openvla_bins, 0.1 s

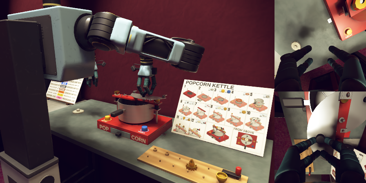R 47 4 977, 2 97 23, 58 -20 79, 16, tips 19 -16 131, 19 17 131, -19 6 127, -19 -6 127. L -272 -47 1205, 1 97 25, 42 23 -88, 41, tips 18 28 131, 19 -29 131, -19 -28 131, -19 28 131. Base. Camera 1301, -1 -97 -25

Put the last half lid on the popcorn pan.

116 130 137 128 128 128 2 128 128 128 128 128 128 128 128 128 128 128 128 128 128 128 128 128 128 92 128 128 128 128 128 128 128 128 128 128 128 128 128 128 128
